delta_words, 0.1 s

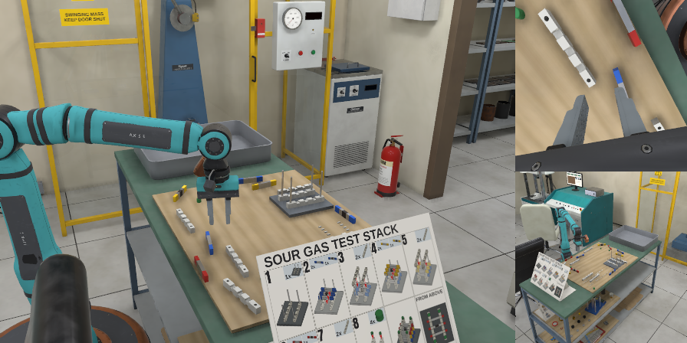R -100 638 1160, 3 100 -6, -100 2 -8, 34. Base. Camera 758, 0 39 92, 100 -1 0

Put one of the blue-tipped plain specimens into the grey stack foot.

R left 31 down 26 away 33 tipaway 3 ccw 7 tipleft 2 B500500500
